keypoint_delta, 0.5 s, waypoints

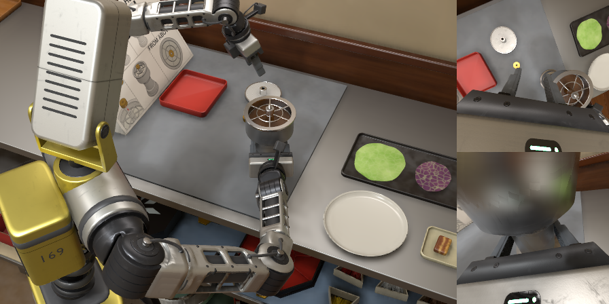R 69 1168 1192, 0 17 99, 100 0 0, 74. L 36 999 1316, 33 93 16, 48 -2 -88, 46. Base. Camera 1250, -2 71 71, 100 3 0

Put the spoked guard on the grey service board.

R500500500510500501491500501 L512506376537478507552476514 B500500500
